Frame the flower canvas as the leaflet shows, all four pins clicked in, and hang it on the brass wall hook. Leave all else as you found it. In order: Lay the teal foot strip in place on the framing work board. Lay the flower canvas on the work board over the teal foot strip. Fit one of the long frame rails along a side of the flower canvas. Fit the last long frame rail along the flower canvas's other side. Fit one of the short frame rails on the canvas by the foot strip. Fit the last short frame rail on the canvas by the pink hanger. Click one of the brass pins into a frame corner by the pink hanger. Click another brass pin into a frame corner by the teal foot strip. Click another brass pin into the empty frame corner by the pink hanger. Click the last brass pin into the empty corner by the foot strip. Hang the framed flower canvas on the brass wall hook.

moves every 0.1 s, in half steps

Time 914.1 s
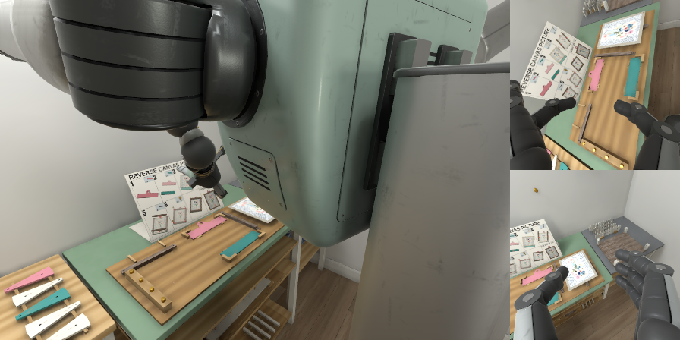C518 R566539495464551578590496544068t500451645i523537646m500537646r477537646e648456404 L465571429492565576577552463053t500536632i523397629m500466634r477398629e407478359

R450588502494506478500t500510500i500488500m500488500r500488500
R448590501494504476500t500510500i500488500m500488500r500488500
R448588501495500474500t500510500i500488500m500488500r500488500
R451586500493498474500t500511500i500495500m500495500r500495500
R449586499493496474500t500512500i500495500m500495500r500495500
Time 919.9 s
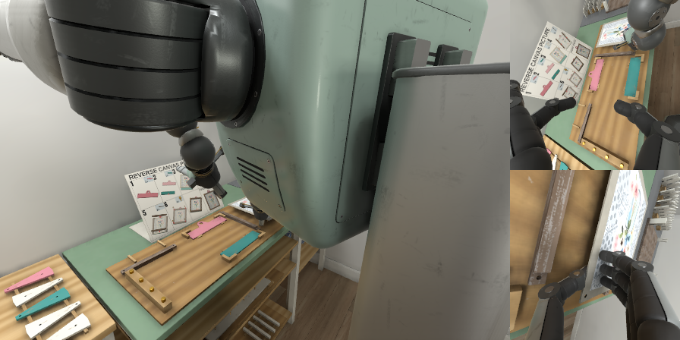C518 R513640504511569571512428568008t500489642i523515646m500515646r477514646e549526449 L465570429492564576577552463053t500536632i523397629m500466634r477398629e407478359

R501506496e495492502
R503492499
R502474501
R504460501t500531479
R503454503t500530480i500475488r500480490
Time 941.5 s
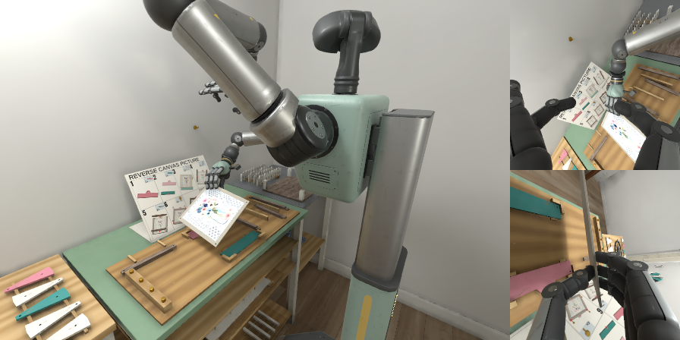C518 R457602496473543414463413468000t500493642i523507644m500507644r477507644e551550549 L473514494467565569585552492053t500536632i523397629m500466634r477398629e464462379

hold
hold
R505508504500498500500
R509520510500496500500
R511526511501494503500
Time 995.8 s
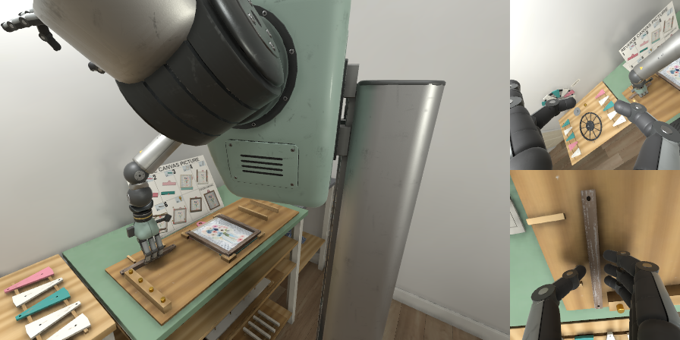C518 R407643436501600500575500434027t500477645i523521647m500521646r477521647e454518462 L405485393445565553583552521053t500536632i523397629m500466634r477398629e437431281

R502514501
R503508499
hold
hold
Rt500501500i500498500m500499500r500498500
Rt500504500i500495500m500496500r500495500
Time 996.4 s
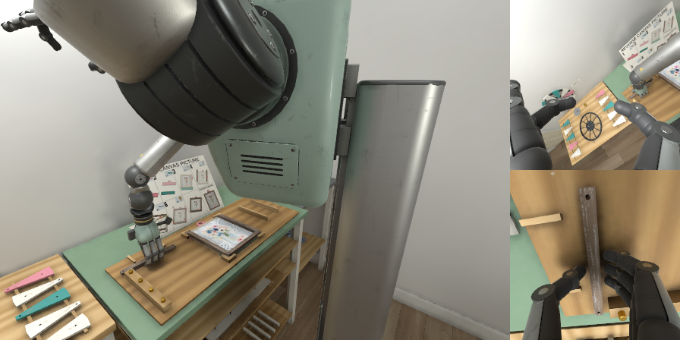C518 R408645436500600501575500434027t500477645i523521647m500521646r477521646e454520462 L405484393445565553583552521053t500536632i523397629m500466634r477398629e437431281

hold
Rt500504500i500495500m500496500r500495500
Rt500504500i500495500m500496500r500495500
Rt500504500i500495500m500496500r500495500
Rt500504500i500495500m500496500r500495500
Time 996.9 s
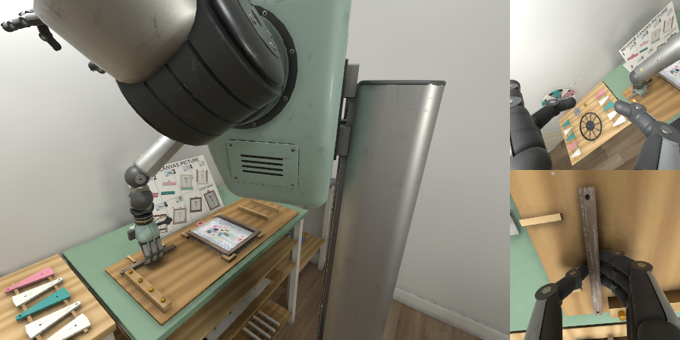C518 R407645436500600501575500434016t500482645i523515647m500516646r477514647e454520462 L405484393445565553583552521053t500536632i523397629m500466634r477398629e437431281

Rt500499500i500500499m500496500r500500499
Ri500500499m500495500r500500499
Rt500504499i500497499m500499500r500497499
Rt500513495i500492498m500496498r500493498
Rt500521492i500489497m500493497r500489497
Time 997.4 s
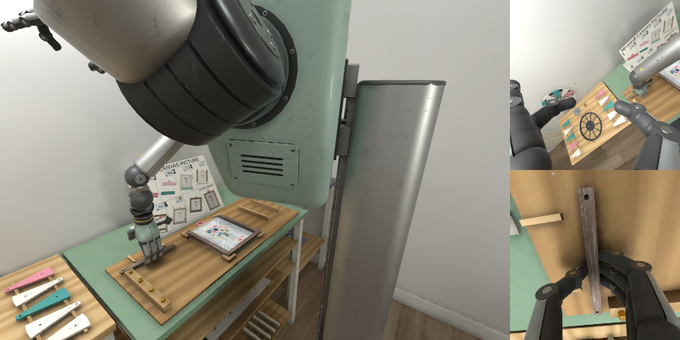C518 R407645436500600501575500434013t500482645i523513646m500513647r477513646e454520462 L405484393445565553583552521053t500536632i523397629m500466634r477398629e437431281

Rt500522490i500488496m500490496r500488496
hold
Ri500488495m500490496r500488495
Rt500520491
hold
R503496499
R503482499
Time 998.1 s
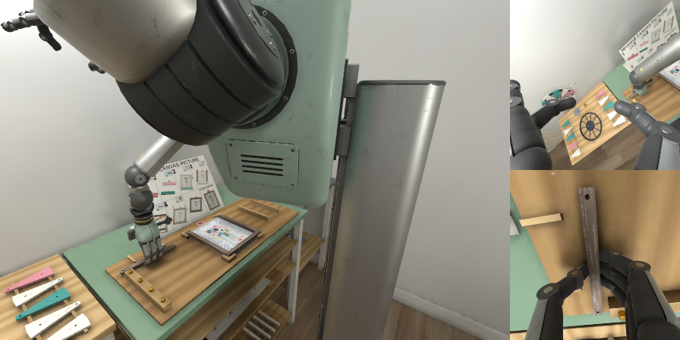C518 R408645436500600501575500434011t500484645i523513647m500513646r477513647e454520462 L405485393445565553583552521053t500536632i523397629m500466634r477398629e437431281

R502462501
R508444507e510472530
R516438519502500501500e518470541
R532458545502498501500
R547482572
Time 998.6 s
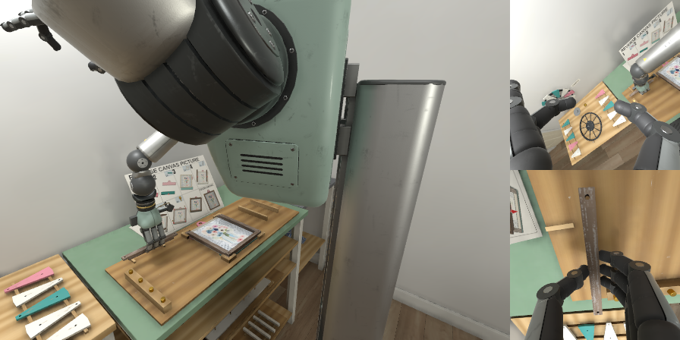C518 R411633441500600501576501435011t500484645i523513647m500513646r477513647e458512472 L405485392445565553583552521053t500536632i523397629m500466634r477398629e437431281

R554496586498498499500
R554496586498496499500
R555498584
R556498582500498500500e561502552
R555498584500498500500
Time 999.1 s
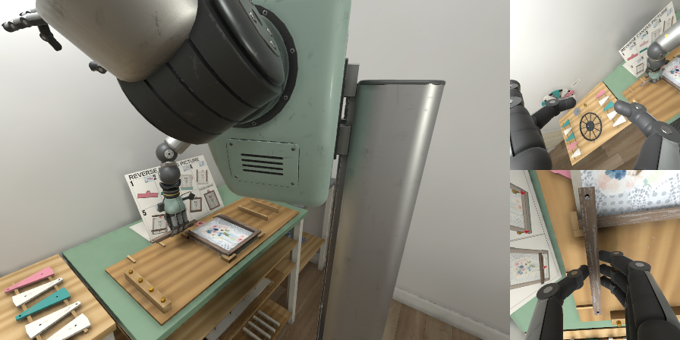C518 R425632464500600501577501437011t500484645i523513647m500513646r477513647e474509488 L405484393445565553583552521053t500536632i523397629m500466634r477398629e437431281

R555498584500498500500
R553498583499496497500
R550500580493496495500e551504529
R544504573487498489500e535512516
R540508563479498481500
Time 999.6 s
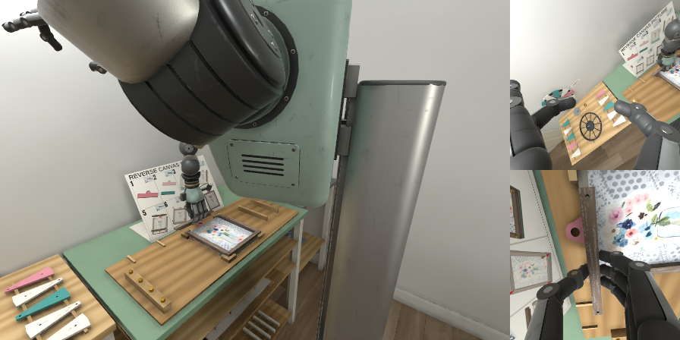C518 R440633487505600495579494439011t500484645i523513647m500513646r477513647e490509498 L406485393445565553583552521053t500536632i523397629m500466634r477398629e437431281

R526508544478498480500
R516508530479498483500
R512504520484498485500
R510502513489498489500
L504498495
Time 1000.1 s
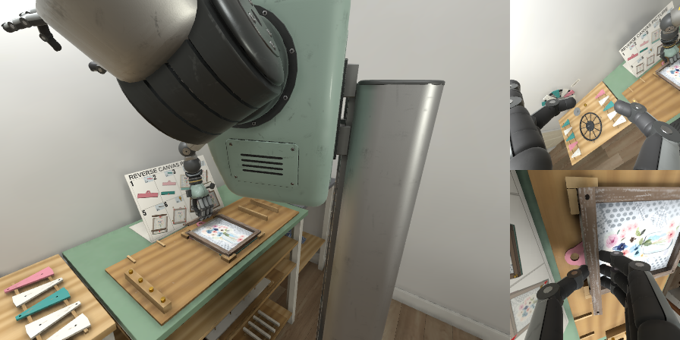C518 R444635495519596478577471443011t500484645i523513647m500513646r477513647e483514493 L405485393445565553583552521053t500536632i523397629m500466634r477398629e437431281

R504498500
hold
hold
hold
hold
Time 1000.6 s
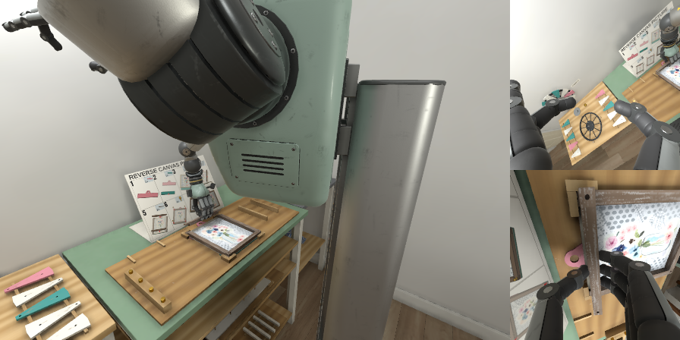C518 R445635495520595478577471444011t500484645i523513647m500513646r477513647e483514493 L405485393445565553583552521053t500536632i523397629m500466634r477398629e437431281

hold
R500496496
hold
hold
hold
R503506499
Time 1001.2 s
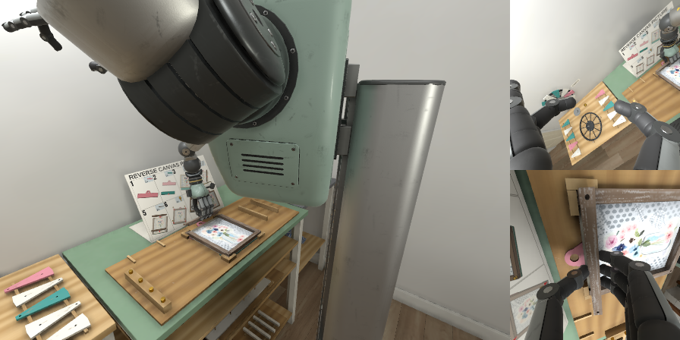C518 R445635495520595478577471444011t500484645i523513647m500513646r477513647e482514493 L405485393445565553583552521053t500536632i523397629m500466634r477398629e437431281

R503516499t500519492i500487495r500487495
R503520497498500499500
R503518497
R506510502
R509502506503500499500
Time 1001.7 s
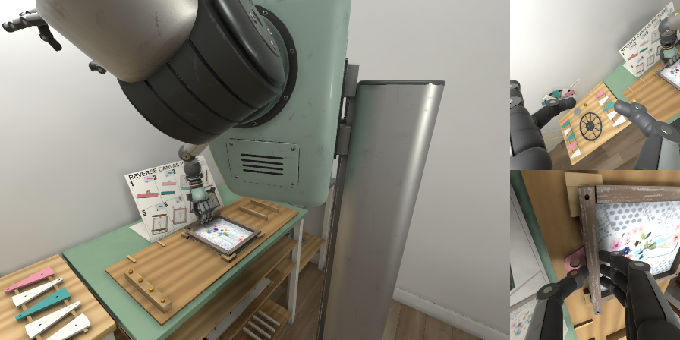C518 R445640496520595477577470444012t500483645i523512647m500513646r477512647e481518490 L405485393445565553583552521053t500536632i523397629m500466634r477398629e437431281

R507500505505500498500
R503502499506500496500
R501504498507500494500
R501504498509500495500
R501502498507500498500
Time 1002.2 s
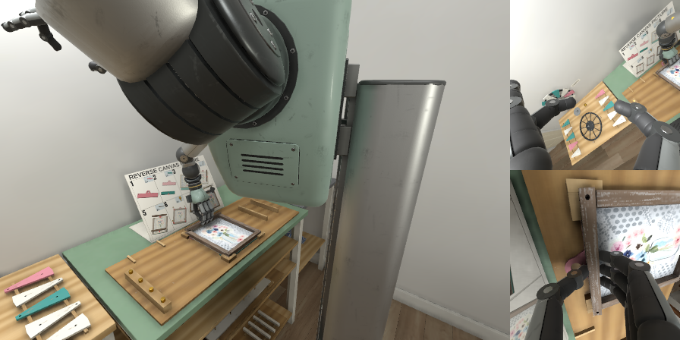C518 R445641496524595482576470442012t500483645i523513647m500513646r477512646e478519488 L405485393445565553583552521053t500536632i523397629m500466634r477398629e437431281

R501500498505500504500
R498500499504500506500
R498500499506500507500
R500502500507500509500
R501502498508500512500
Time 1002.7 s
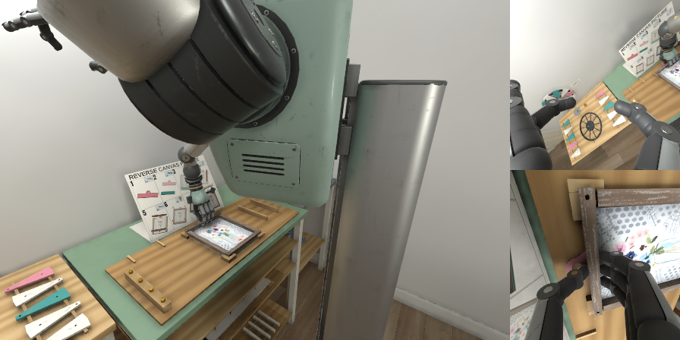C518 R445642496519597487577477441011t500484645i523513647m500513646r477512647e482517491 L406484393445564553583552521053t500536632i523397629m500466634r477398629e437431281

R501502496511500515500
R504504495514500518500
R502502494514500518500
R501500496509500514500
R500500496505500509500
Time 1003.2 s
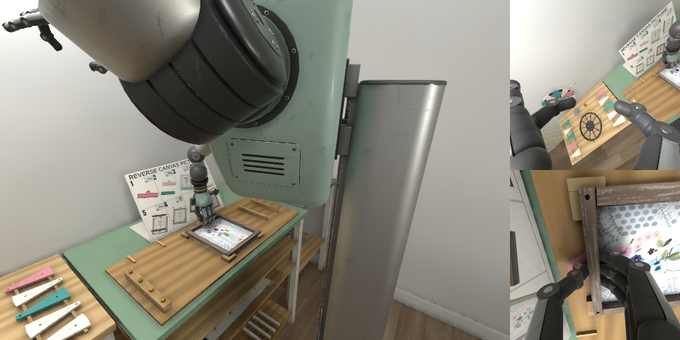C518 R446643496505600498579494440011t500484645i523513647m500513646r477512647e492515497 L406484393445565553583552521053t500536632i523397629m500466634r477398629e437431281

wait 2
Rt500514494i500490496m500493497r500490496
Rt500505498i500496499m500498499r500496499
Rt500499500i500501500m500501500r500501500
hold
Rt500499500i500501500r500501500
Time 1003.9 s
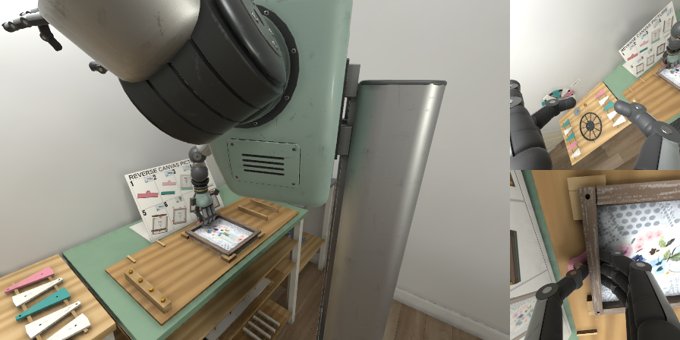C518 R445643495504600498580496440015t500482645i523515647m500515647r477515647e492514498 L405485393445565553583552521053t500536632i523397629m500466634r477398629e436431281

Rt500499500m500501500
Rt500497500i500502500m500503500r500502500
Rt500494500i500507500m500507500r500507500
Rt500495500i500507499m500506500r500508499
Rt500497500i500504499m500504500
Rm500501500r500502500
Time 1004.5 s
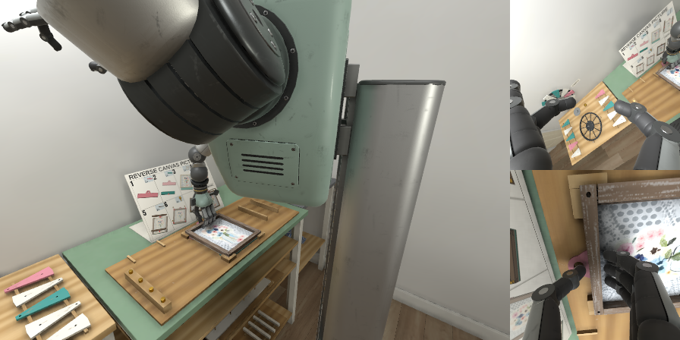C518 R445643495504600498580496440027t500477645i523521646m500521647r477522646e492515497 L405485393445565553583552521053t500536632i523397629m500466634r477398629e437431281

hold
R503496499
R503486499r500499500
R503472499
R501460496501500503500
R501452496502500505500
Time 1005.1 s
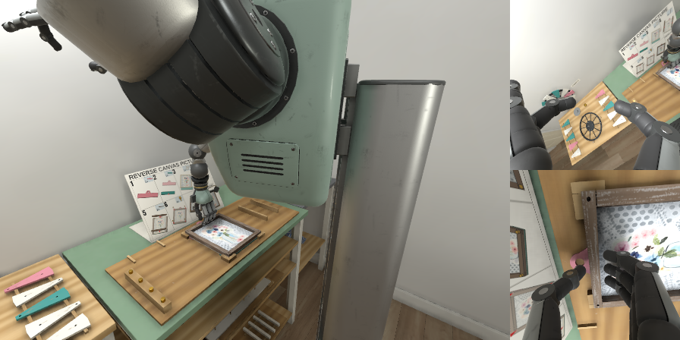C518 R445638495503600499580497440027t500477645i523521646m500521647r477521647e495511499 L405485393445565553583552521053t500536632i523397629m500466634r477398629e437431281

R503456497503500503500
R501466496503500503500
R501480496
hold
hold
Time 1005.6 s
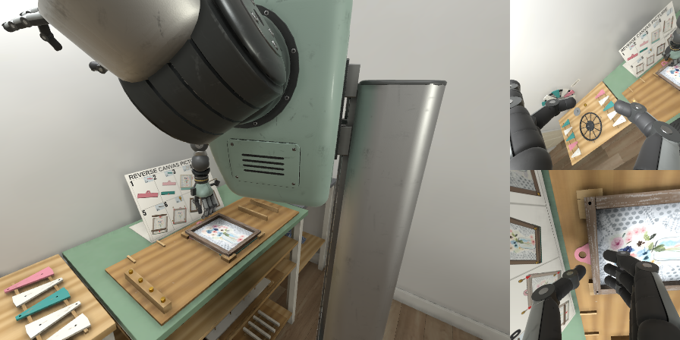C518 R445631495501600501580500440027t500477645i523521646m500521647r477521647e499507502 L405485393445565553583552521053t500536632i523397629m500466634r477398629e437431281

hold
Ri500501501
Rt500493503i500512503m500507502r500511503
Rt500476505i500537503m500524504r500538503
Rt500462503i500564492m500542502r500565492
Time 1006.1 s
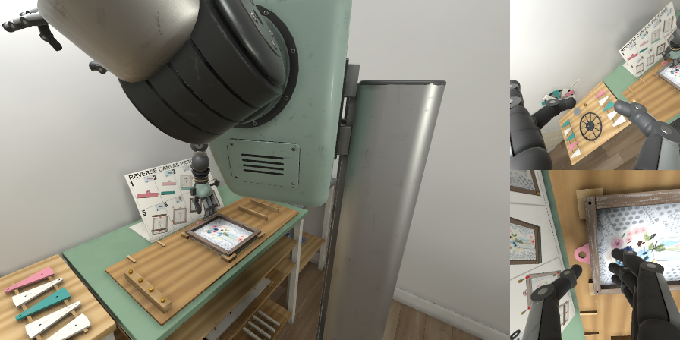C518 R445631495501600500580500440052t500465649i523543651m500535650r477543651e499508502 L405485393445565553583552521053t500536632i523397629m500466634r477398629e437431281

R501498498t500457499i500567481m500544498r500567481
Rt500468496m500532495
Rt500478495i500520488m500516496
Ri500509493r500509493
Rt500494498
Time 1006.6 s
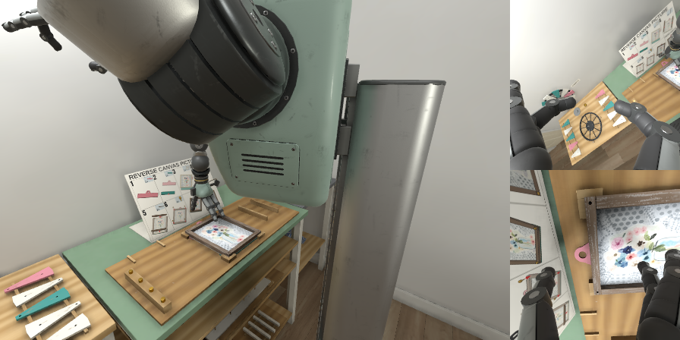C518 R445631495501600500580500440126t500426646i523600631m500573647r477601630e499508502 L405485393445565553583552521053t500536632i523397629m500466634r477398629e437431281

R500498496t500499499m500499500
R494498483500494500500t500504499m500495500
R485500466500488500500t500507500m500492500e474500490
R474502447502482501500t500509500m500490500e459502484
R464504432502476501500t500510499m500490499e449506478
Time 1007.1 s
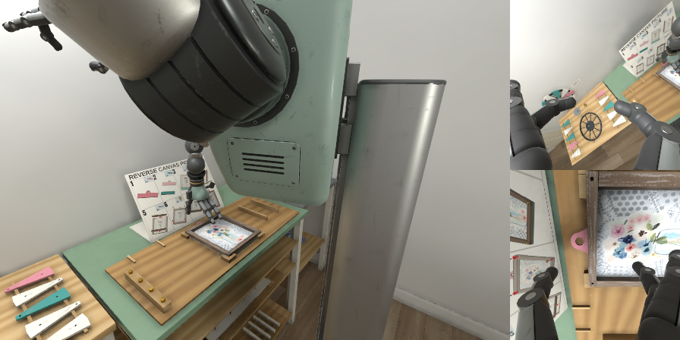C518 R441632487500600501586500448112t500434646i523602629m500564647r477603629e494508500 L406485393445565553583552521053t500536632i523397629m500466634r477398629e436431281

R459504419500472500500t500509499m500489499e443512471
R455502412500468500500t500507499m500489499e434508466
R456504410500466500500t500506500m500489500
R455504412500468500500t500506500m500489500
R453504411500468500500t500507500m500489496
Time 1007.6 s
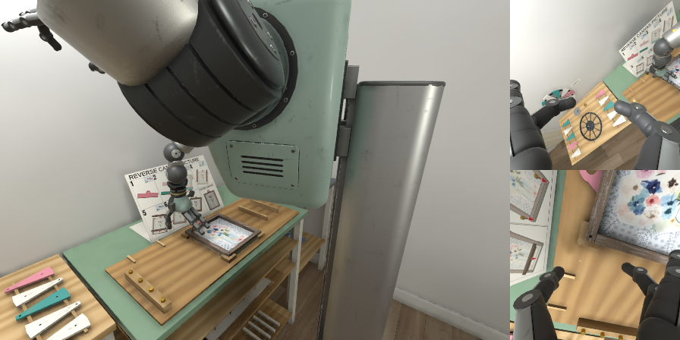C518 R428634464500600501597500476086t500444645i523602629m500547646r477603629e478510491 L405485393445565553583552521053t500536632i523397629m500466634r477398629e437431281

R455506412502468501500t500508500m500489492
R455504412502468501500t500509500m500489488
R454504409500468500500t500509498m500490488
R455506412500468500500t500509495m500490492
R455506412500468500500t500509492m500490496
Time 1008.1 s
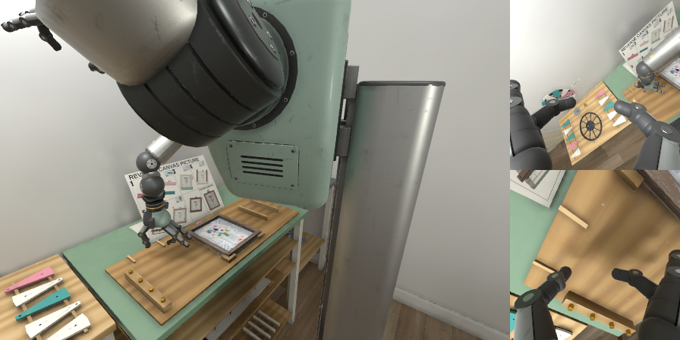C518 R415636440500600501600499507056t500456643i523602629m500529631r477603629e461514474 L405485393445565553583552521053t500536632i523397629m500466634r477398629e437431281

R457504412500468500500t500509489m500490499e444510418
R456504414500468500500t500510488m500494500e451506416
R459504419500470500500t500510491m500495500e457508417
R464504428500474500500t500508495m500496500
R472502444500480500500t500507498
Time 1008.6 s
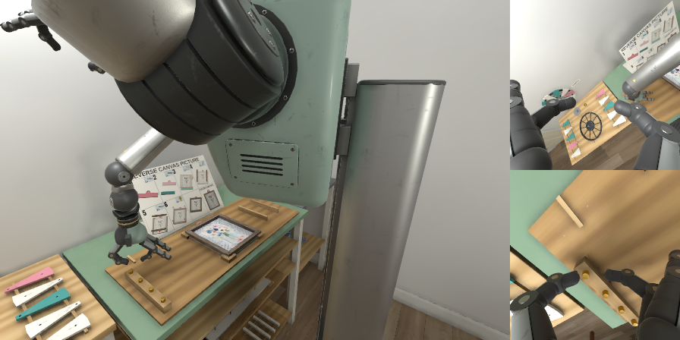C518 R403637418501600501594499534032t500470628i523602629m500520631r477603629e449516453 L405485392445565553583552521053t500536632i523397629m500466634r477398629e437431281

R481502460499486502500t500506500
R491500479499492502500t500507501
hold
Rt500504500
Rt500500499m500497499
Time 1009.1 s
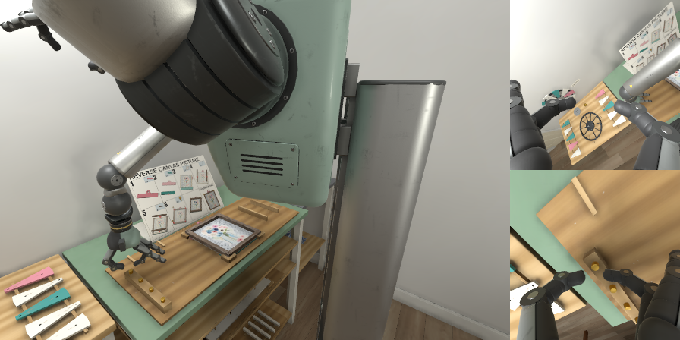C518 R401638414500600501592499539023t500478629i523602629m500519631r477603629e447517447 L405485392445565553583552521053t500536632i523397629m500466634r477398629e437431281

Rt500503498i500497503m500491496r500498502
Rt500502500i500501500m500500499r500500499
Rm500502501
hold
Rr500504496
Rm500501500r500504496
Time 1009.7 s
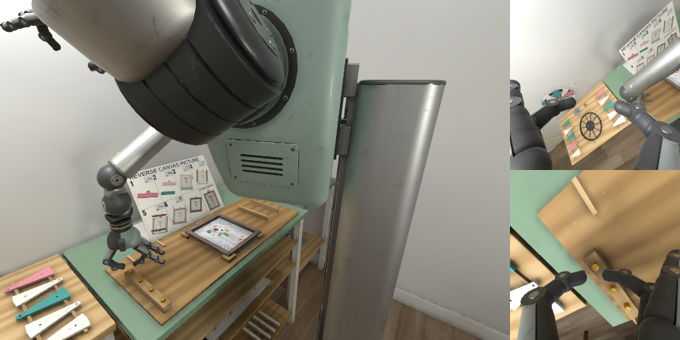C518 R401638414500600501592499538020t500479629i523602630m500518631r477599632e447517447 L405485392445565553583552521053t500536632i523397629m500466634r477398629e437431281

R503500503
R505500504
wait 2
R502498501
hold
R502502501t500501500m500499500r500504497
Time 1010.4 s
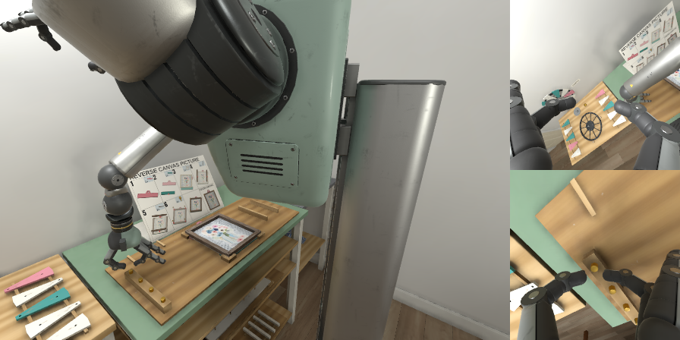C518 R401638415500600501592499538021t500480629i523602630m500518630r477599632e447517448 L405485392445565553583552521053t500536632i523397629m500466634r477398629e437431281

R503514499t500503499i500499500m500496499r500502498
R503522497t500501500i500501499m500499500r500503497
R503520499t500501500i500502498
R503516499
R503512499
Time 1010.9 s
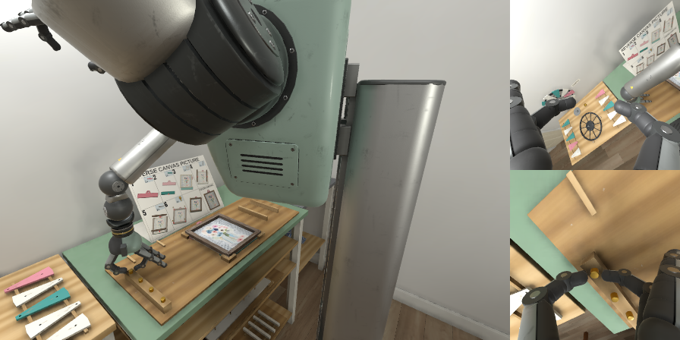C518 R402643414500600501592499538018t500481629i523600632m500517630r477602629e447521445 L405485392445565553583552521053t500536632i523397629m500466634r477398629e437431281

R503508499
hold
hold
Rt500502500m500498500
Rt500504500m500495500
hold
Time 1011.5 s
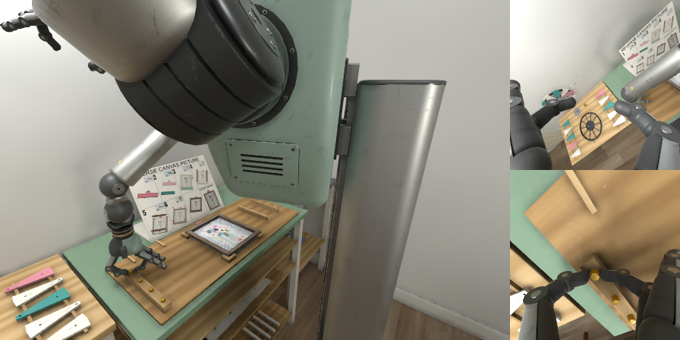C518 R401644414500600501592499538013t500483629i523600631m500514630r477602629e447521445 L405485392445565553583552521053t500536632i523397629m500466634r477398629e437431281

Rt500504500m500496500
Rt500503500m500496500
Rt500499500m500499500
Rt500500499i500501499m500496498r500498502
Rt500502498i500498502m500494496r500494505
Rt500504498i500494505m500493496
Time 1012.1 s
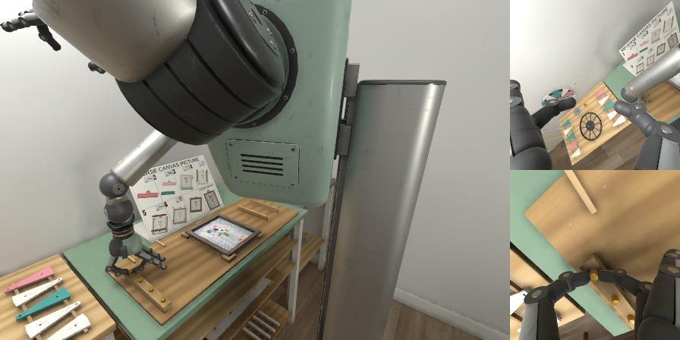C518 R402644414500600501592499538009t500484628i523599633m500511629r477599632e447522445 L405485392445565553583552521053t500536632i523397629m500466634r477398629e437431281

R502500501t500505498i500493506m500493497r500494505
Ri500493505r500494505
Ri500494504r500493505
Ri500496503r500493505
R502496501i500495503r500493504
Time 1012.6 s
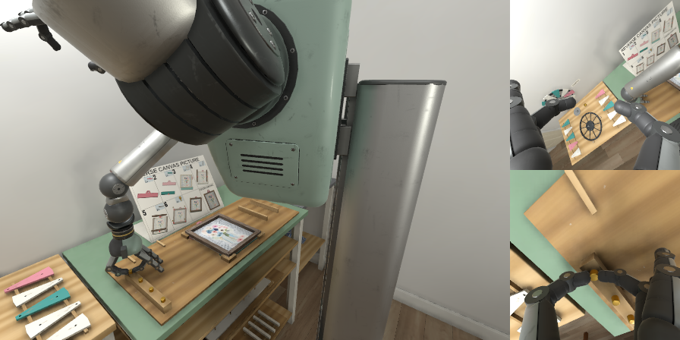C518 R402644414500600501592499538008t500485628i523590639m500511630r477590639e447522445 L405485392445565553583552521053t500536632i523397629m500466634r477398629e437431281

R502484501r500493504
R502472501i500498501m500493497r500494504
R502466501i500497501r500494503
R505464504
R512458518500504500500i500496502r500498501
